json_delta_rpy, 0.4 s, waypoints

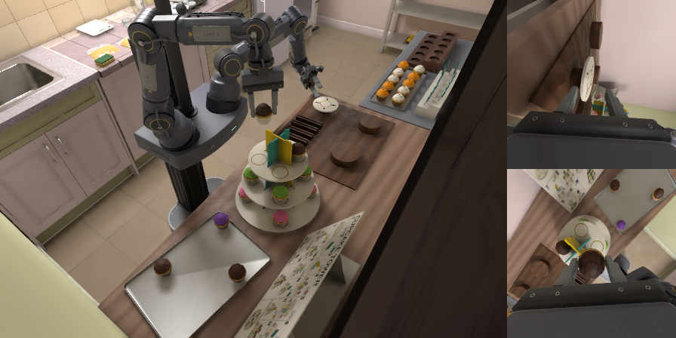R 479 -132 413, 12 -12 -98, -71 -70 0, 52. L 351 510 73, 80 -56 -21, 17 -12 98, 52. Base. Camera 920 -751 988, -42 53 -73, 81 58 -4

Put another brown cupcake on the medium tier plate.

{"right": {"position": {"x": -2.7, "y": 73.9, "z": -20.8}, "rotation": {"roll": 0.1, "pitch": 0.0, "yaw": 0.1}}, "left": {"position": {"x": 0.0, "y": 0.3, "z": -0.1}}, "base": {"forward": -0.1, "left": 0.0, "turn_left": 0.0}}
